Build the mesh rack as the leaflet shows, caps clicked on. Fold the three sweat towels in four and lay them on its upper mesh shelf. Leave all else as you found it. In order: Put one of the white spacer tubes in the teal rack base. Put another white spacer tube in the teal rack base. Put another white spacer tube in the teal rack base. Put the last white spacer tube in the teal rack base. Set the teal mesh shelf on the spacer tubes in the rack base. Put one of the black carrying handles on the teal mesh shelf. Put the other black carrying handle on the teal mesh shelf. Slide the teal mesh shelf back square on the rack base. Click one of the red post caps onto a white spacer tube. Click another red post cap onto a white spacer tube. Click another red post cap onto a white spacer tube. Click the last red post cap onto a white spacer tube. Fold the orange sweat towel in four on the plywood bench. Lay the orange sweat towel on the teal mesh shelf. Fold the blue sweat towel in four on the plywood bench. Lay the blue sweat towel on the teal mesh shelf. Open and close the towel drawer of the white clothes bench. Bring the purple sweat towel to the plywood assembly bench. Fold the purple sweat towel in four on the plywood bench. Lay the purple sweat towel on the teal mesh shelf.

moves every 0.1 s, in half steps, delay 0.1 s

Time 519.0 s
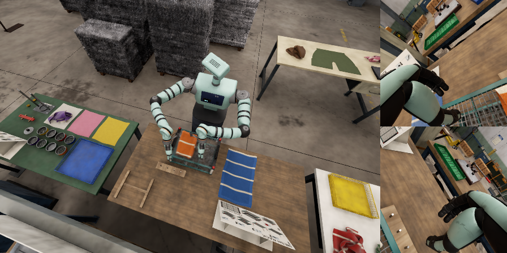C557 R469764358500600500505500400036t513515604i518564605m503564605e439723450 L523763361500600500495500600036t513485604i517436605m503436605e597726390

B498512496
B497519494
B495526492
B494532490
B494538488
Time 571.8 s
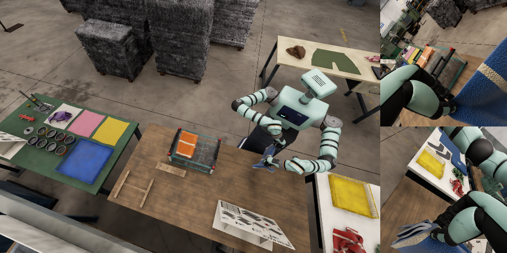C557 R657743370500600500579500439003t512527605i518541605m503544605e592714437 L632743336500600500582500443000t512473605i518460605m502461605e716723335

B501495502
B502487505
B504479508
R492498508500500500500 B505473510
B506466512
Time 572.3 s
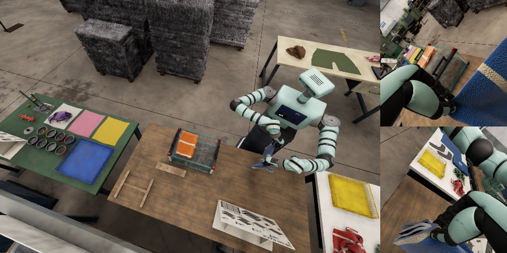C557 R654743372500600500581500441003t512527605i518541605m503544605e587714438 L628743337500600501583500444000t512473605i518460605m502461605e713723337

R496496505 B507459515
B509453517
B510449519
B511444521
B511440522
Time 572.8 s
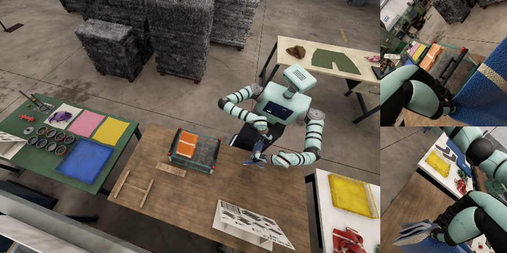C557 R635743380500600500584500446003t512527605i518541605m503543604e567714441 L612743344500600500586500450000t512473605i518460605m502461605e698723348

B512437523
Ri498485493 B513434524
B513433525
B513432525
B513432525
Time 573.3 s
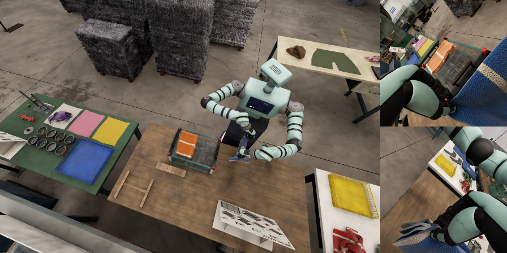C557 R607743389500600500589500454003t512527605i517541605m503543604e535714443 L588743350500600500591500458000t512473605i518460605m502461605e674723362

B513433525
B513434524
B512436523
B512440522
B511444521
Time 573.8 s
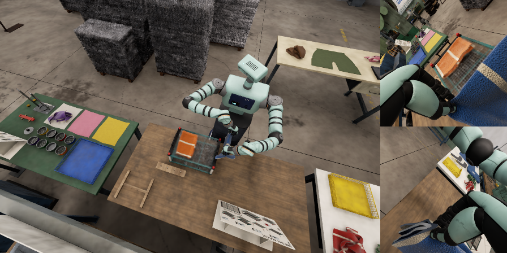C557 R579743395500600500593500463003t513527605i517541605m503543604e502714442 L563743355500600500594500466000t512473605i518460605m502461605e648723375

B510448519
B509454517
B507460515
B506466513
B505472510
